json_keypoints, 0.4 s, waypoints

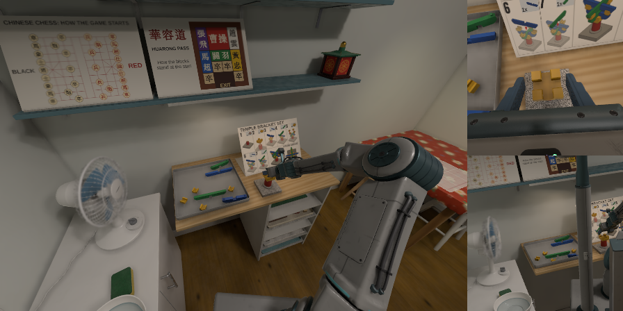R 691 -2 133, 67 25 -70, 34 -94 -1, 62. Base. Camera 10 154 746, 80 5 -60, 6 -100 0
{"arm": {"points": [610.8, -31.1, 217.1, 676.7, 37.1, 132.8, 704.7, -40.2, 132.3]}, "base": [0.0, 0.0, 0.000]}

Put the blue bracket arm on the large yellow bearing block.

{"arm": {"points": [595.8, 14.9, 243.4, 677.2, 44.4, 157.5, 681.3, 1.3, 157.5]}}
